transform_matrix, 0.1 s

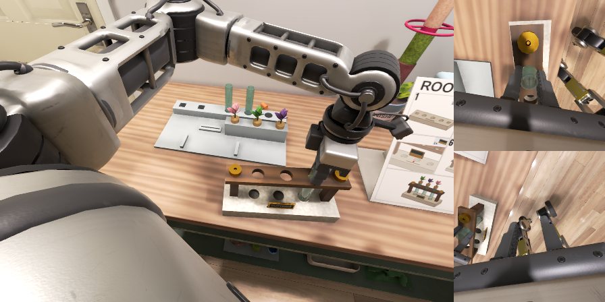R 370 -140 231, 0 0 -100, -33 -94 0, 36. L 405 61 133, 1 -1 -100, -93 -36 0, 24. Base. Head 40 49. Camera 99 50 480, 50 42 -75, 64 -77 0
right matrix: 0.942 -0.335 0.000 0.370 -0.335 -0.942 0.003 -0.140 -0.001 -0.002 -1.000 0.231; gripper: 0.036
left matrix: 0.361 -0.932 0.008 0.405 -0.932 -0.361 -0.013 0.061 0.015 -0.003 -1.000 0.133; gripper: 0.024
base: 0.000 0.000 0.000
head: 0.697 0.856

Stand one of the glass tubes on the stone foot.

right matrix: 0.942 -0.335 0.000 0.371 -0.335 -0.942 0.003 -0.140 -0.001 -0.002 -1.000 0.231
left matrix: 0.360 -0.933 0.002 0.402 -0.933 -0.360 -0.009 0.061 0.009 0.001 -1.000 0.130; gripper: 0.022
